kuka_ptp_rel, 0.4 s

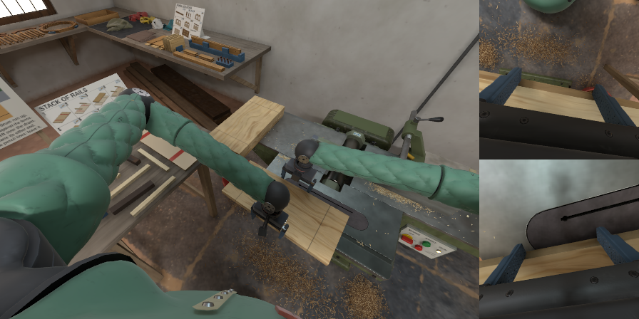R joints 67 37 -94 108 64 -78 -84, 666 -78 862, 2 0 -100, -37 -93 -1, 110. L joints 74 29 -114 126 60 -74 84, 451 5 859, -2 0 -100, 37 93 0, 110. Torso joints 824. Base. Head 16 49. Camera 142 21 1579, 63 18 -76, 27 -96 0

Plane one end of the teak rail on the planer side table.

R: PTP_REL {A1 -2.15, A2 10.56, A3 1.18, A4 7.78, A5 -2.08, A6 0.50, A7 16.78}
L: PTP_REL {A1 2.75, A2 -4.36, A3 -1.75, A4 -1.14, A5 2.30, A6 1.71, A7 -16.38}
L: GRIP(110.0)
SET_torso({t1 0.9})
SET_base({forward 0.0, left 0.0, turn_left -0.05})
